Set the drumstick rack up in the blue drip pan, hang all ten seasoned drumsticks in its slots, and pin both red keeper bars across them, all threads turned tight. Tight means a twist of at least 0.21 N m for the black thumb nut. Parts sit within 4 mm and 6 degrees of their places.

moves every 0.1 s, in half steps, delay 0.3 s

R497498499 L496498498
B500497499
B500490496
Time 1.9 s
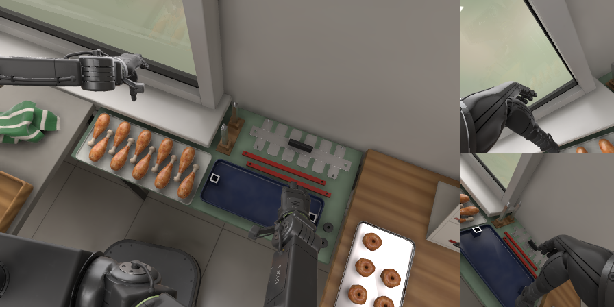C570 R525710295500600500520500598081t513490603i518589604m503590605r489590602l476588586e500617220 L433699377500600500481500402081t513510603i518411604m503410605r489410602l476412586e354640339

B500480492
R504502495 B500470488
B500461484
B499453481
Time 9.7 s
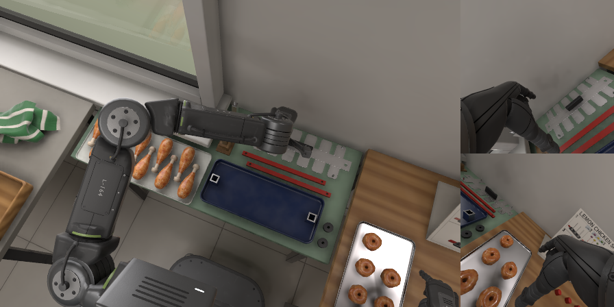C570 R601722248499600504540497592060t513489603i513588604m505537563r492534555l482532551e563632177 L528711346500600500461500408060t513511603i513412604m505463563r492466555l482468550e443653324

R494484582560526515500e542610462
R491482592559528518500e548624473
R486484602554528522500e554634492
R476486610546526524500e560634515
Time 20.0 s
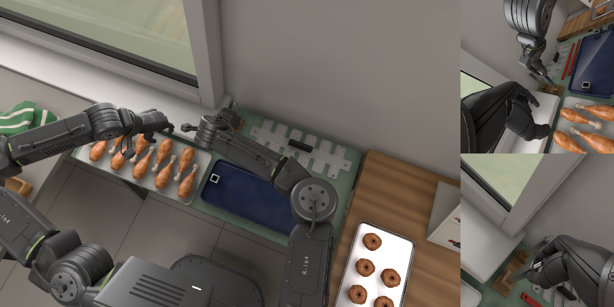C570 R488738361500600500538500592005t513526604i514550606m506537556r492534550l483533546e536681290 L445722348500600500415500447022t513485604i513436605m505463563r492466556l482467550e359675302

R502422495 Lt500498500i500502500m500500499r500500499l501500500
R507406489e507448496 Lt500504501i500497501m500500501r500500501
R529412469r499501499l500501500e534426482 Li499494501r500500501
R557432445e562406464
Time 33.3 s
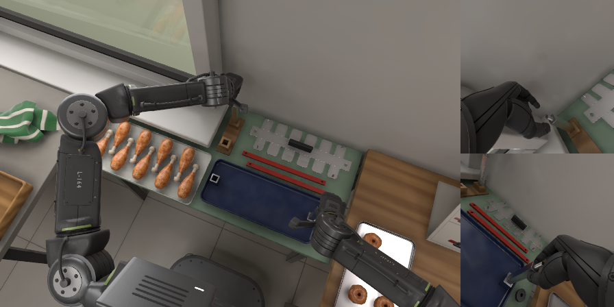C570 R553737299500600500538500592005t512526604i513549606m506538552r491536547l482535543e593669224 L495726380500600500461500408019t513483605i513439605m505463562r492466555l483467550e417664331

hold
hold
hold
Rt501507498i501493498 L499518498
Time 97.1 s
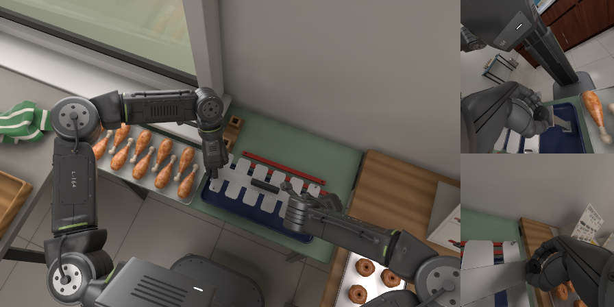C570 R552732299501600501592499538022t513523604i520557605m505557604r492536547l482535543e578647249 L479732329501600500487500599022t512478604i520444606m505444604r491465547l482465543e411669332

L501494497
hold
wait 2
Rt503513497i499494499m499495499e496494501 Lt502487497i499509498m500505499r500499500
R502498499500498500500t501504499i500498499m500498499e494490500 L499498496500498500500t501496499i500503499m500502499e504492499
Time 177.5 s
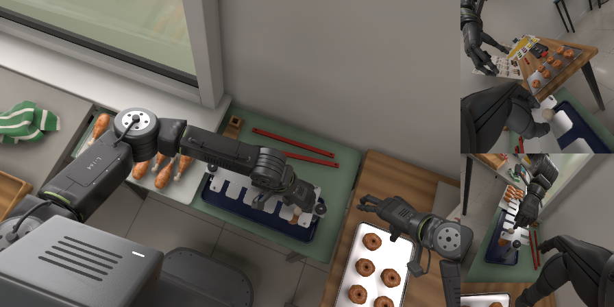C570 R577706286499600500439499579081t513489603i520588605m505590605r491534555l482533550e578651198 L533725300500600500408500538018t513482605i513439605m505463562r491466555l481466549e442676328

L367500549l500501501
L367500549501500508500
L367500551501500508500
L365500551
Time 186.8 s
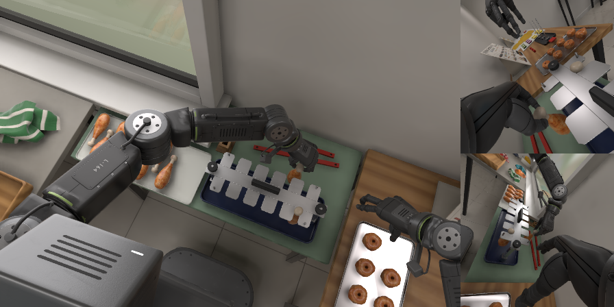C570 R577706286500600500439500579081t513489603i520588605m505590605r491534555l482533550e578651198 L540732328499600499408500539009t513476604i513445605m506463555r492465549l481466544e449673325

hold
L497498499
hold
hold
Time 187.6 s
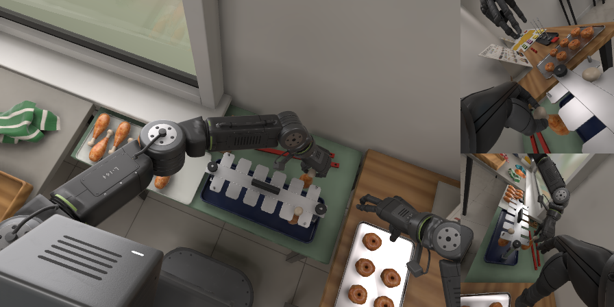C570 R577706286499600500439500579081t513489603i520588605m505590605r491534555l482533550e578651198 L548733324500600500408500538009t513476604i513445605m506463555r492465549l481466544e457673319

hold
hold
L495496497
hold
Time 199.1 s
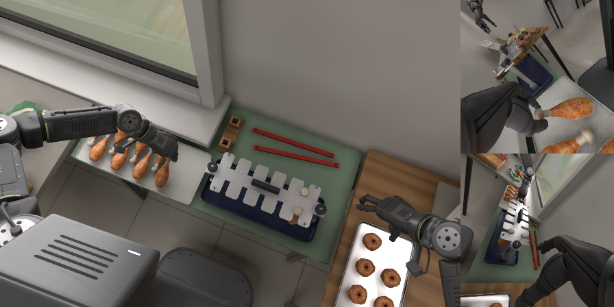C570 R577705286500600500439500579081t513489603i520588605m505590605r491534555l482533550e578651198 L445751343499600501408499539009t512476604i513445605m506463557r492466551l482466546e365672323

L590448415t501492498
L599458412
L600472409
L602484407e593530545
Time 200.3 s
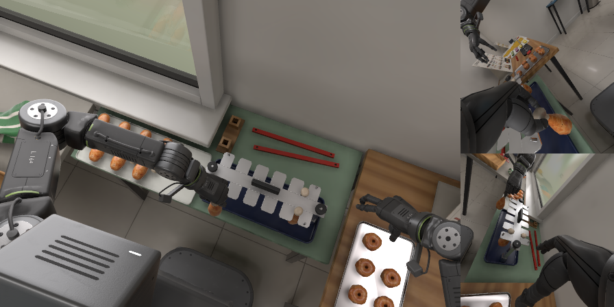C570 R577706286500600500439500579081t513489603i520588605m505590605r491534555l482533550e578651198 L485731303499600500408500539009t513475604i513445605m506462554r492465549l482466544e393677334

L616504455e622516474
L597504463e602512472
L563502475501498497500e567506480
Le534504489
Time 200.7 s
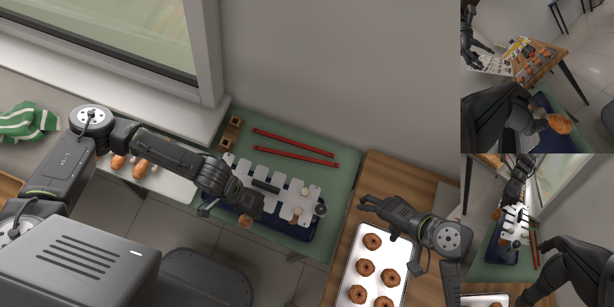C570 R577706286500600500439500579081t513489603i520588605m505590605r491534555l482533550e578651198 L507732294499600499408500539009t513475604i513445605m506462554r492465549l482466544e417682333

hold
hold
hold
hold
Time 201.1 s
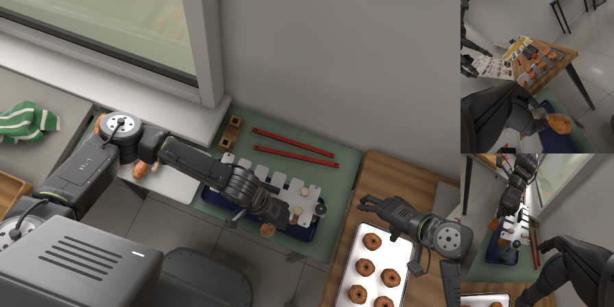C570 R577706286499600500439500579081t513489603i520588605m505590605r491534555l482533550e578651198 L520732290500600500408500538009t513475604i513445605m506462554r492465549l482466544e430683329

hold
hold
L497498499
hold
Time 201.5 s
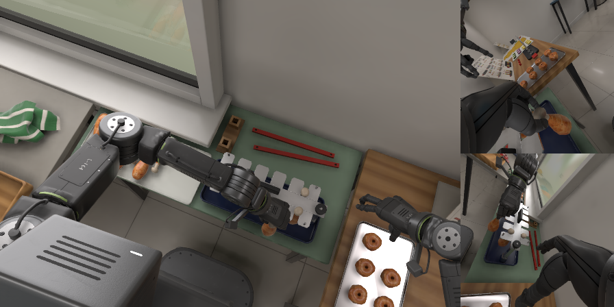C570 R577705286500600500439500579081t513489603i520588605m505590605r491534555l482533550e578651198 L520732290500600500408500538009t513475604i513445605m506462554r492465549l482466544e431683329

hold
hold
L504500513
L509502527
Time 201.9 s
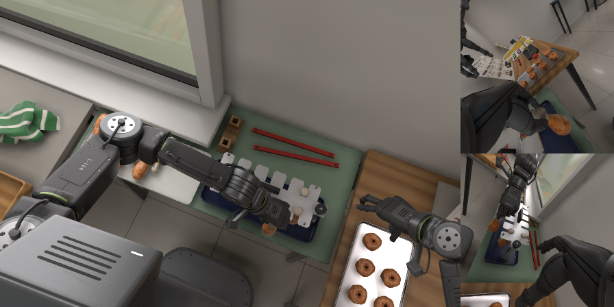C570 R577706286500600500439500579081t513489603i520588605m505590605r491534555l482533550e578651198 L520732290500600500408500538009t513475604i513445605m506462554r492465549l482466544e431683329

L515502539
L516500543
L517498545
L516498543
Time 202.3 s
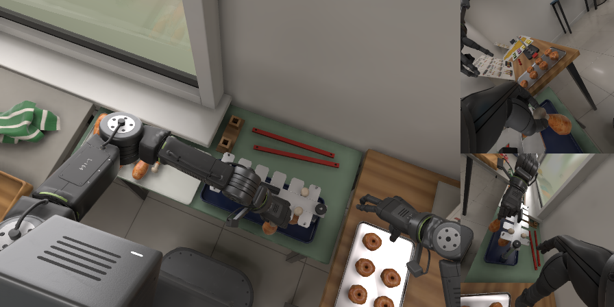C570 R577706286500600500439500579081t513489603i520588605m505590605r491534555l482533550e578651198 L521733291500600500408500538009t513475604i513445605m506462554r492465549l482466544e431683329

L513500538
L510502530
hold
L503500508
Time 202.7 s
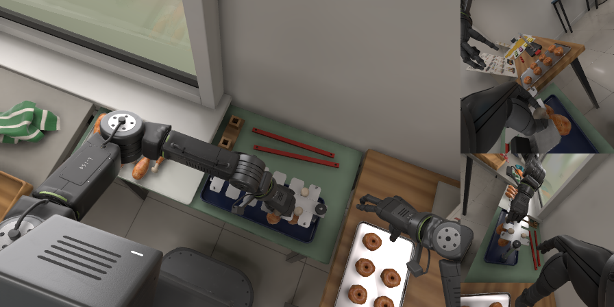C570 R577706286500600500439500579081t513489603i520588605m505590605r491534555l482533550e578651198 L524733298500600500408500538009t513475604i513445605m506462554r492465549l482466544e432682330

hold
hold
hold
hold
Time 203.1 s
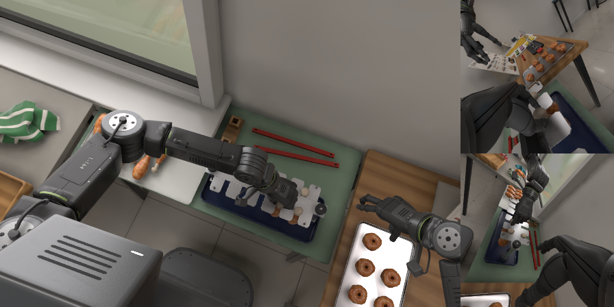C570 R577706286500600500439500579081t513489603i520588605m505590605r491534555l482533550e578651198 L526733303500600500408500538009t513475604i513445605m506462554r492465549l482466544e433681329

hold
Lt500494499i501506499r500500499
Lt500498500i500502500
Lt500501500i500499500r500500501
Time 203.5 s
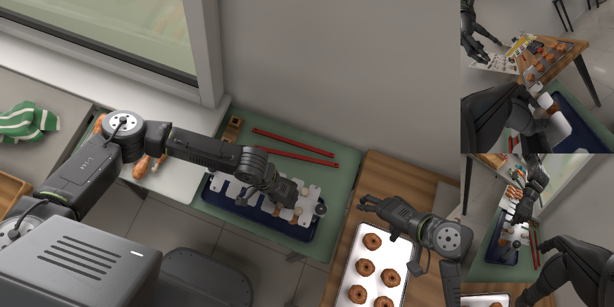C570 R577706286500600500439500579081t513489603i520588605m505590605r491534555l482533550e578651198 L526733303500600500408500538009t513475604i513445605m506462554r492465549l482466544e433681329

Li500499500r500500501
Lt500502500i500498500
Lt500502500i500498500
Lt500504500i500495500
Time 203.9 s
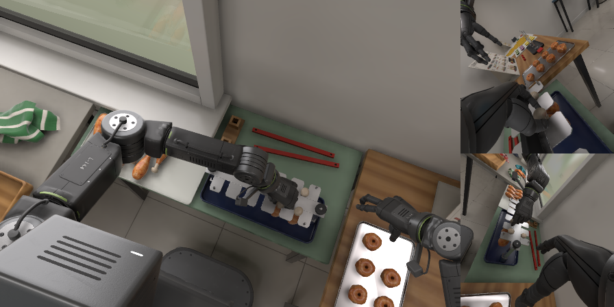C570 R577706286500600500439500579081t513489603i520588605m505590605r491534555l482533550e578651198 L526733303500600500408500538011t513477605i513444606m506462554r492465548l482466544e433681329

Lt500504500
Lt500503500i500498500
Lt500501500
L497496499
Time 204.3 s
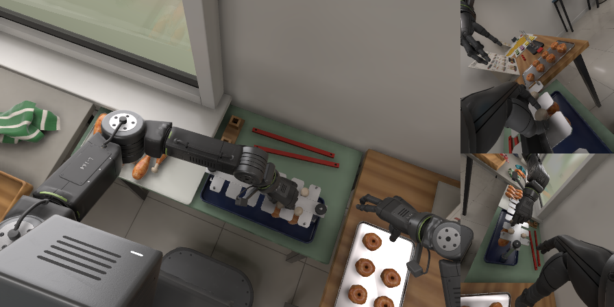C570 R577706286500600500439500579081t513489603i520588605m505590605r491534555l482533550e578651198 L526733303500600500408500538015t513479605i513441606m506462554r492465549l482466544e433681329

L496470499
L490440501m500500501r500500501l500500501
L458434514501500502500m500501504l500500502
L421450529501500504500m499500505r500500502l500501502e433464533
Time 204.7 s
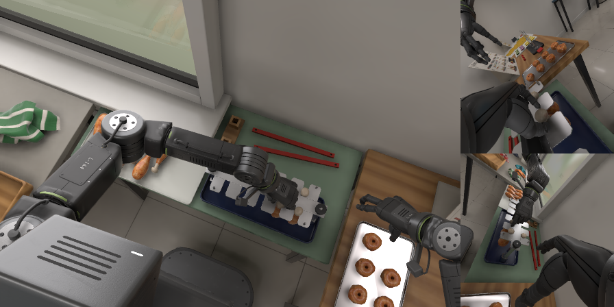C570 R577706286500600500439500579081t513489603i520588605m505590605r491534555l482533550e578651198 L526733303500600500408500538018t513482605i513439606m506462554r492465549l482466544e433681329

L389474541502500506500m499500505
L372488547502500506500m500500504l501502503
L367496549503500508500m500500502r499500502
L367498549501500508500m500500501
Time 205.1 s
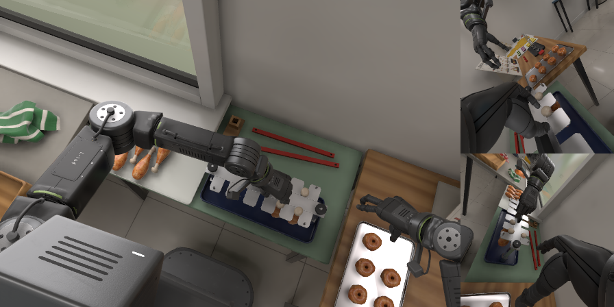C570 R577706286499600500439499579081t513489603i520588605m505590605r491534555l482533550e578651198 L519724306499600501407499538018t513482605i513439606m505463559r492465551l482466546e428677333

L368500548501502508500m500500501l500500501
L368500548501500508500r500500502
L367502549503500508500l500500501e377470486
L365502549503500508500
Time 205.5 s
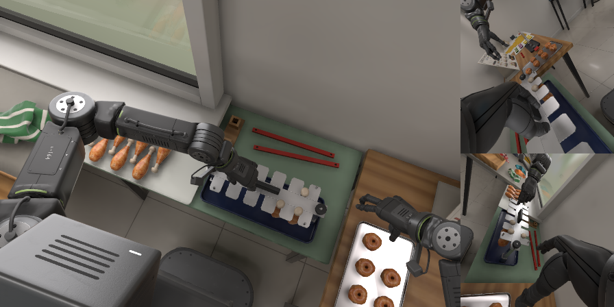C570 R577706286499600500439500579081t513489603i520588605m505590605r491534555l482533550e578651198 L497723314496600502407496538018t513482605i513439606m505463561r491465553l482468548e408674337

L367512549503500509500r500501501l500499501
L370526548503500509500
L381550542503500509500
L391572539503500509500r500501501
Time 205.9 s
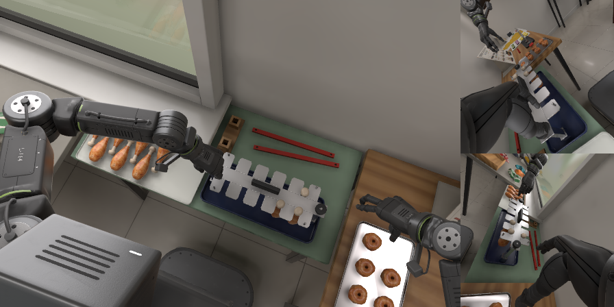C570 R577706286499600500439500579081t513489603i520588605m505590605r491534555l482533550e578651198 L476723322493600504408492538018t513482605i513439606m505463562r491465554l482468549e387669335

L400590535503500509500
L406600534503500509500
L408602533503500508500
L408600533503500508500
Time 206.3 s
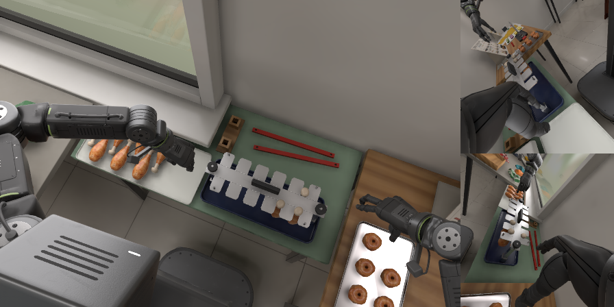C570 R577705286500600500439500579081t513489603i520588605m505590605r491534555l482533550e578651198 L456732330488599505408487537018t513482605i513439606m505463562r491466555l482467550e371668328

L413590531
L423576528e484508484
L446548520
L470524510
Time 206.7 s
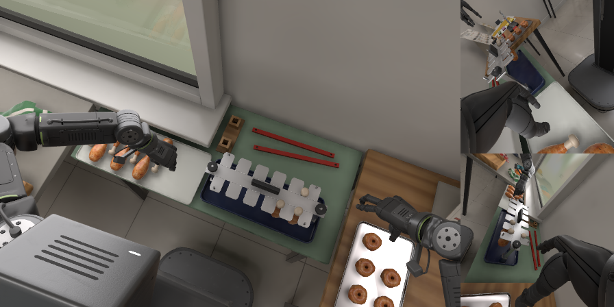C570 R577706286500600500439500579081t513489603i520588605m505590605r491534555l482533550e578651198 L441749336484598506409483537018t513482605i513439606m505463562r491467556l482467550e364671323

hold
hold
hold
hold
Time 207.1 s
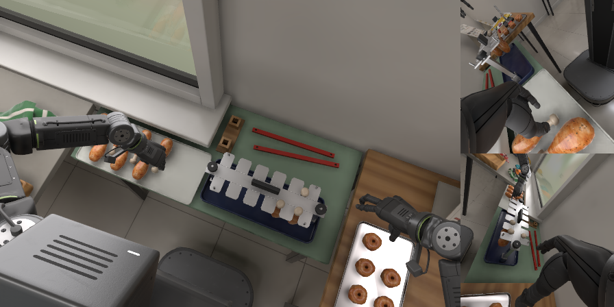C570 R577705286500600500439500579081t513489603i520588605m505590605r491534555l482533550e578651198 L432757339483598507409482537018t513482605i513439606m505463562r491467556l482467550e362672321

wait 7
L500520500501502502500
L500540500
L500552500
L499550498502500499500
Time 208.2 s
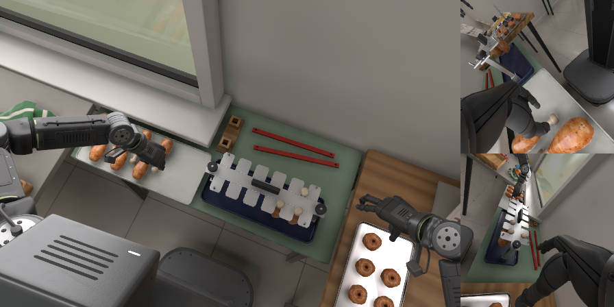C570 R577705286500600500439500579081t513489603i520588605m505590605r491534555l482533550e578651198 L432757339483598507409482537018t513482605i513439606m505463562r491467556l482467550e362672321

L499542498
L499536496
L499522498
L497512499
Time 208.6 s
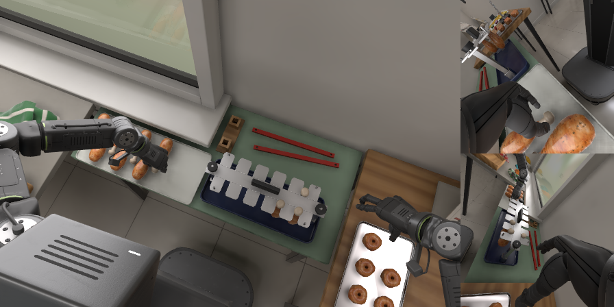C570 R577706286500600500439500579081t513489603i520588605m505590605r491534555l482533550e578651198 L433764339482598507410481538018t513482605i513439606m505463562r491467556l482467550e365675321

hold
hold
hold
Lt500496500i500503500
Lt500494500i500505500
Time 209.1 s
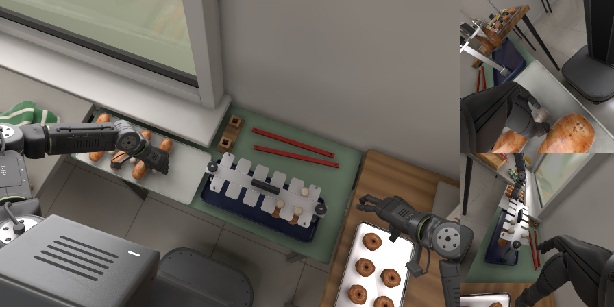C570 R577705286500600500439500579081t513489603i520588605m505590605r491534555l482533550e578651198 L433769339483598508409481538018t513482605i513440605m505463562r491467556l482467550e366678321

Lt500494500
Lt500495500i500505500
Lt500499499i500502499
Lt500494498i500506498m500500499r500500499l501500499
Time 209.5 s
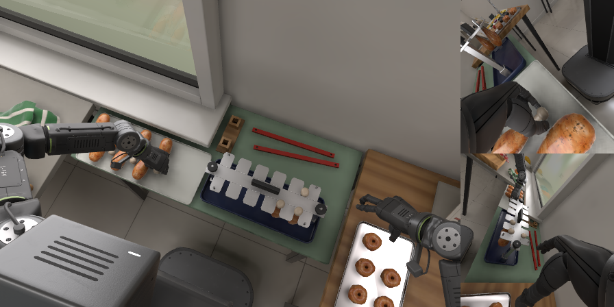C570 R577706286500600500439500579081t513489603i520588605m505590605r491534555l482533550e579651198 L433769339483598508409481538012t513478605i513443605m505463562r491467556l482467550e366678321

Lt501492498i501508498m500500497r500500497l501500498
Lt501493499i501506499
Lt500496499i500503499m500500497r500500497l500500498
Li500503499m500500497l500500498
Lr500499498
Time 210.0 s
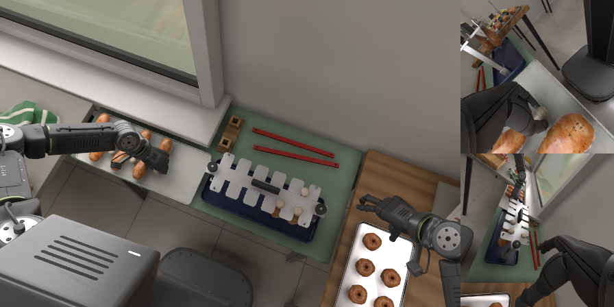C570 R577706286500600500439500579081t513489603i520588605m505590605r491534555l482533550e578651198 L433769339482598508409481538010t513477604i513445605m505463562r491467555l482467549e366678321

Ll500499499
hold
hold
hold
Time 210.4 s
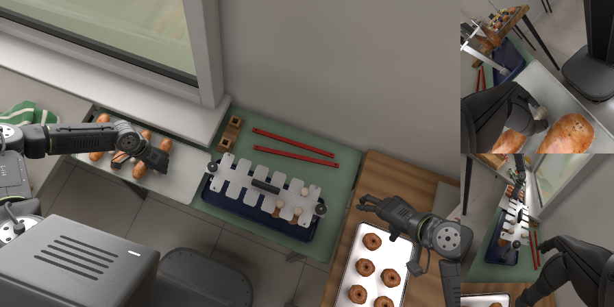C570 R577705286500600500439500579081t513489603i520588605m505590605r491534555l482533550e578651198 L433769339482598508409481538010t513476604i513444605m506463557r492466551l482467546e366678321

L498474501496500489500
L497448503491500480500
L500418513489500472500
L504404524486500471500
L514396542
L523398558494500487500t500495499i501505499e504468518
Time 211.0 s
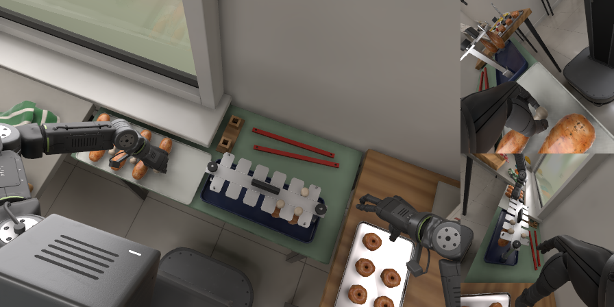C570 R577706286500600500439500579081t513489603i520588605m505590605r491534555l482533550e578651198 L433767339485599507409484538010t513476604i513444605m506463557r492466551l482466546e364677320

L535400562t500494499i501506499r500499499l500500499
L551406557t501495499i501505499m500500499
L577420535t500496499i500504499
L604440516t501495499
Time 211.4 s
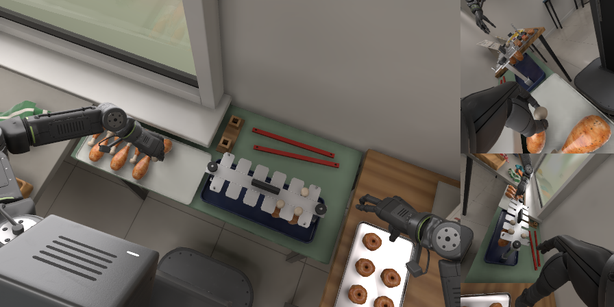C570 R577705286500600500439500579081t513489603i520588605m505590605r491534555l482533550e578651198 L435750345500600500408500538010t512476604i513444605m506463557r492466551l482466546e361672320

L623456501t500494499i500506499
L631462494i501506499r500500499
L635466493t500493498i501507498m500500499l501500499e597502545
L635472493t501492498i501508498r500500498e607502542
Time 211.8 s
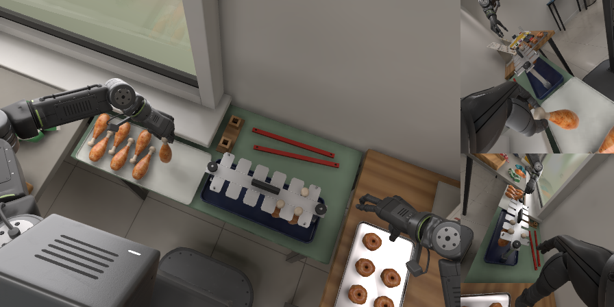C570 R577705286500600500439500579081t513489603i520588605m505590605r491534555l482533550e578651198 L446736352500600499408501538010t513476604i513445605m506463556r492465550l482466545e367669326

L635480493l500499499e613504536
L636492490m500500499e619508528
L634498478e618510520
L632502464e616508512
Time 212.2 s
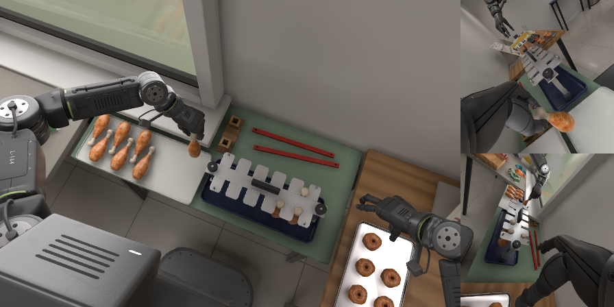C570 R577705286500600500439500579081t513489603i520588605m505590605r491534555l482533550e578651198 L466731352500600499408500538009t512476604i513445605m506463555r492465549l482466545e383670333

L627504451
L625506444
L623506440
L623506440
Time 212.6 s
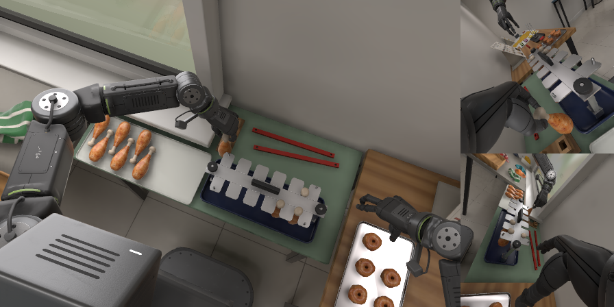C570 R577706286500600500439500579081t513489603i520588605m505590605r491534555l482533550e578651198 L492730349500600499408500539009t512476604i513445605m506463554r492465548l482465544e403671337

L623506440e620504473
L621504439
R497498499 L610504444
L594502452
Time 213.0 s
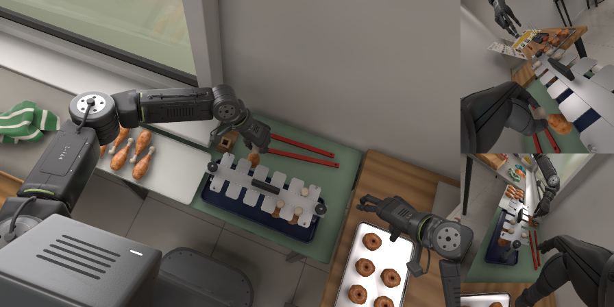C570 R577706286500600500439500579081t513489603i520588605m505590605r491534555l482533550e578651198 L513731340500600499408500539009t512476604i513445605m506463554r492465548l482465544e421673336

L559502468
L528500482
hold
hold
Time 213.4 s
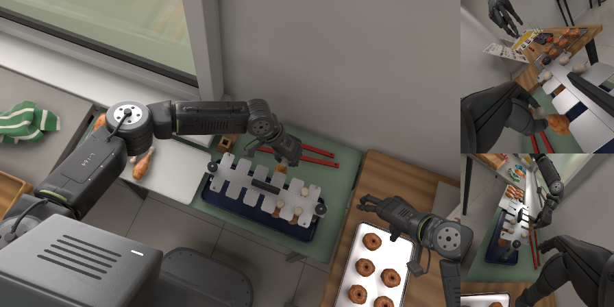C570 R577706286500600500439500579081t513489603i520588605m505590605r491534555l482533550e578651198 L530732332500600499408500539009t512476604i513445605m506463554r492465548l482465544e440673330

hold
hold
hold
L497498499
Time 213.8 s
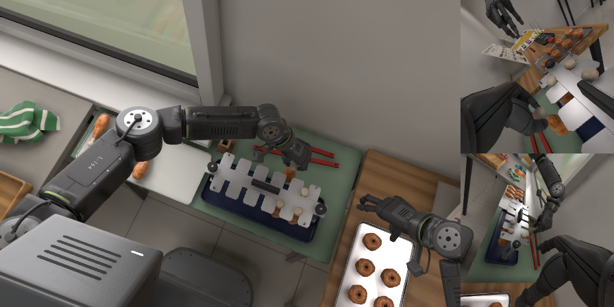C570 R577706286500600500439500579081t513489603i520588605m505590605r491534555l482533550e578651198 L536732329500600499408500538009t512476604i513445605m506463554r492465548l482465544e444674328

hold
hold
hold
hold
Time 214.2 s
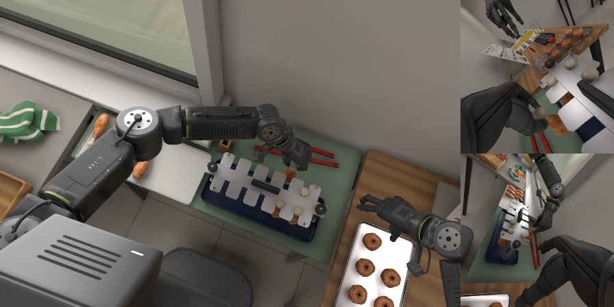C570 R577706286499600500439500579081t513489603i520588605m505590605r491534555l482533550e578651198 L536732329500600500408501538009t512476604i513445605m506463554r492465548l482465544e444674328

L489500480
L481502462
L475502445e475494515
L474500441
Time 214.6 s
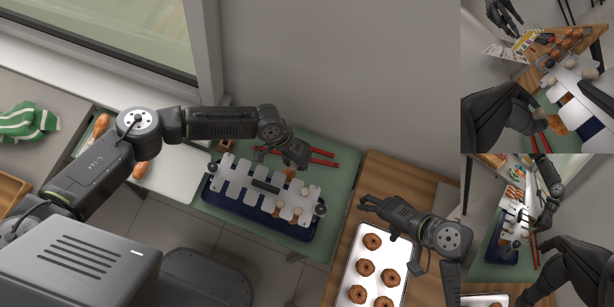C570 R577706286500600500439500579081t513489603i520588605m505590605r491534555l482533550e578651198 L536732329500600500408501538009t512476604i513445605m506463554r492465548l482465544e444674328

L475500445
L481502456
L488502470
L492500484
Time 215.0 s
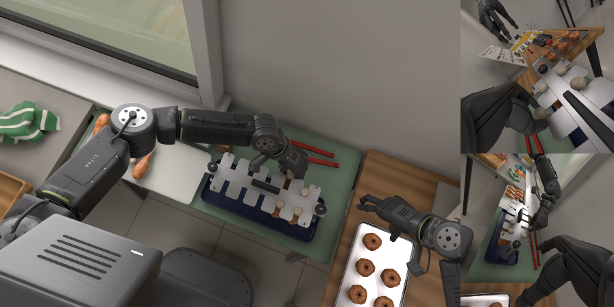C570 R577706286499600500439500579081t513489603i520588605m505590605r491534555l482533550e578651198 L533733322501600500408501538009t512476604i513445605m506463554r492465548l482465544e440673330

hold
hold
hold
hold
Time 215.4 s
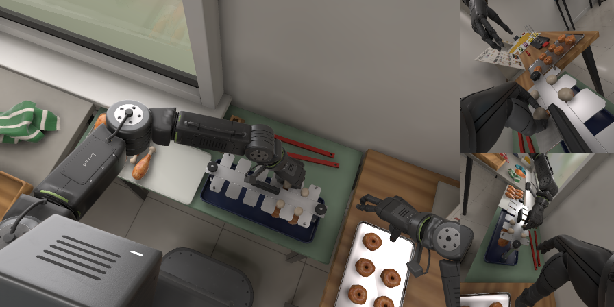C570 R577706286500600500439500579081t513489603i520588605m505590605r491534555l482533550e578651198 L531733316501600500408501538009t512476604i513445605m506463554r492465548l482465544e438673331

hold
Lt500494499i501506499
Lt500498500i500502500
Lt500501500i500499500
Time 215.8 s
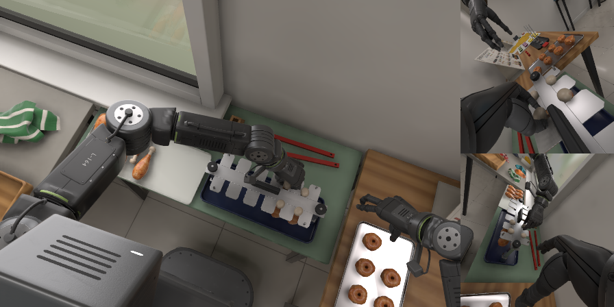C570 R577706286500600500439500579081t513489603i520588605m505590605r491534555l482533550e578651198 L531733316500600500408500538009t512476604i513445605m506463554r492465548l482465544e438673331

Lt500501500
Lt500502500i500498500
Lt500503500i500498500
Lt500505500i500496500
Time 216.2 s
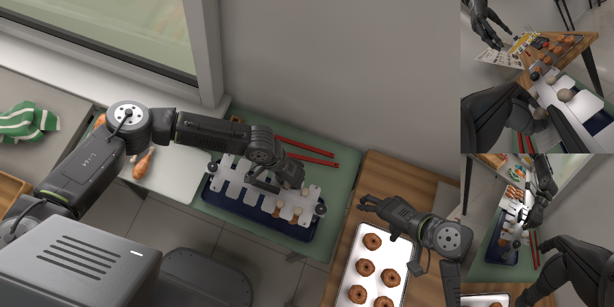C570 R577706286500600500439500579081t513489603i520588605m505590605r491534555l482533550e578651198 L531733316500600500408501538010t512476605i512444606m506463554r492465548l482465544e438673331

hold
Lt500504500i500498500
Lt501503500
L497496499
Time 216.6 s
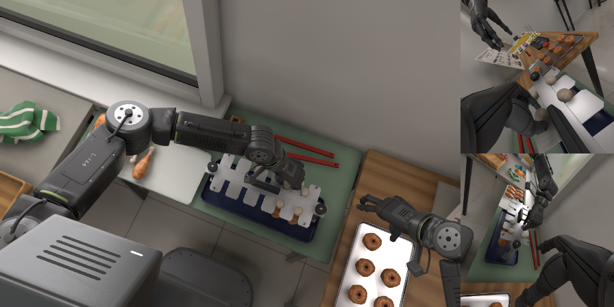C570 R577706286500600500439500579081t513489603i520588605m505590605r491534555l482533550e578651198 L531733316500600500408501538013t512478605i512442605m506463554r492465548l482465544e438673331

L496470499
L492442501t500499500
L462436513501500502500t500499500m500500504r500502502l500501503
L427450527501500504500m500500505r500502503e437460534
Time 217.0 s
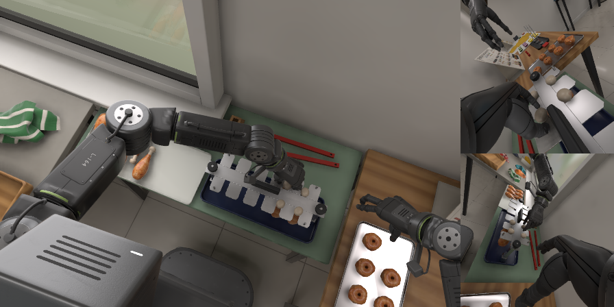C570 R577706286500600500439500579081t513489603i520588605m505590605r491534555l482533550e578651198 L531733316500600500408501538019t512483604i512439605m506463554r492465548l482465544e438673331

L394472537502500506500m500500505r500501505l501501504e406470535
L378486545502500506500m500500504l501501503e394478531
L372494545503500508500m500500503r500499503e389488522
L370498546503502508500r500500502l500500501e387488515
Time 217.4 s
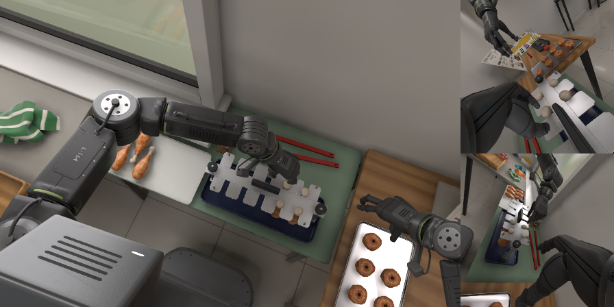C570 R577706286499600500439500579081t513489603i520588605m505590605r491534555l482533550e578651198 L527725318500600500408500538018t513482604i512439605m506463557r492467550l481466546e433668334

L370500546503502508500l500500501e389486508
L370500548501502508500r500500501
L370500548501500508500
L368500548501500508500
